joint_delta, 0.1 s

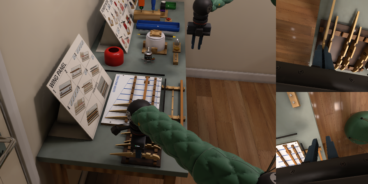R joints 116 57 -110 120 -76 85 -42, 658 -258 168, 0 1 -100, -98 -21 0, 21. L joints 113 59 -123 107 97 -74 54, 745 391 33, 0 0 -100, 20 -98 1, 3. Torso joints 502. Camera 535 1076 878, 24 -75 -61, -95 -32 2

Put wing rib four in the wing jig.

L510482520497519477513497
